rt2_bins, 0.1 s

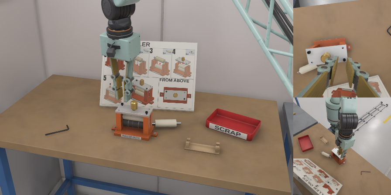R 697 -576 155, 1 -8 -100, 97 -23 3, 25. Camera 301 475 721, 25 -85 -46, -96 -28 0

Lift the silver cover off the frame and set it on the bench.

0 123 132 132 117 129 140 201
